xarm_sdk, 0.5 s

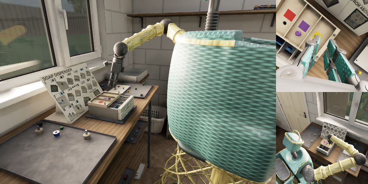R 605 18 1061, 22 17 -96, 61 -79 0, 20. Base. Camera -110 729 1397, 54 -76 -37, -81 -58 -1
arm.set_servo_cartesian([605.2, 18.0, 1060.8, 179.9, -16.4, 37.5])
arm.set_gripper_position(155)
base.move(0.0, 0.0, 0.0)

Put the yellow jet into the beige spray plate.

arm.set_servo_cartesian([642.4, -105.9, 1025.2, 179.9, -7.9, 72.9])
